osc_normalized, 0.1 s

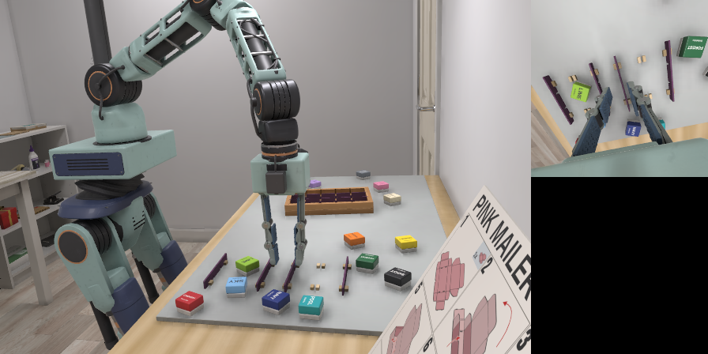R 521 -290 59, -1 0 -100, 100 1 -1, 34. Base. Camera 706 -1052 401, -26 93 -24, 97 25 -8

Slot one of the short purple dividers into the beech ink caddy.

[-0.002, 0.002, 0.000, -0.006, 0.002, -0.001, 0.51, 0.000, 0.000, 0.000]
